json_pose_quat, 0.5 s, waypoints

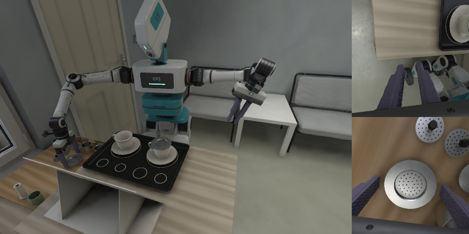R 456 -482 686, -1 0 -100, -99 -16 0, 120. L 401 427 1004, 0 -34 -94, 0 -94 34, 24. Base. Camera 1139 301 1438, -85 -16 -50, -17 98 -3
{"right": {"position": [0.456, -0.482, 0.686], "rotation": [0.001, 0.761, -0.649, -0.003], "gripper": 0.120}, "left": {"position": [0.401, 0.427, 1.004], "rotation": [0.172, 0.985, 0.000, -0.002], "gripper": 0.024}, "base": [0.000, 0.000, 0.000]}

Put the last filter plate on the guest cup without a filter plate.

{"right": {"position": [0.456, -0.482, 0.677], "rotation": [0.000, 0.761, -0.648, -0.001], "gripper": 0.080}, "left": {"position": [0.400, 0.427, 1.004]}}
